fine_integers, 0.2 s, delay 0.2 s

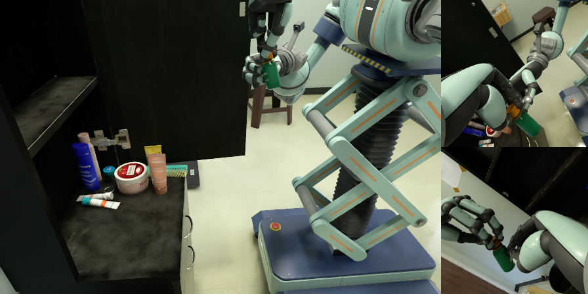R 419 216 362, 1 100 0, 100 -1 0, 0, tips 16 49 117, 23 58 123, 6 56 122, -11 43 56. L 420 227 407, -2 -3 -100, -18 98 -2, 4, tips -3 -38 119, 22 -49 121, 7 -63 126, -10 -43 56. Camera 557 781 540, -6 -85 -52, -100 7 0
41946,21583,36180,-12179,-12092,-12136,0,1624,4929,11736,2295,5760,12342,571,5560,12190,-1068,4258,5611,42014,22679,40663,2835,-31013,385,352,-342,-3768,11939,2183,-4912,12132,724,-6329,12630,-986,-4264,5587

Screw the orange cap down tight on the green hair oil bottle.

41867,21676,36232,-12147,-12118,-12121,1714,1478,3165,12402,2393,6430,12640,658,6213,12488,-971,4069,6590,42120,22654,40664,2837,-31015,424,0,1824,-5630,11430,2146,-4986,12195,563,-4579,11728,-985,-4235,5556
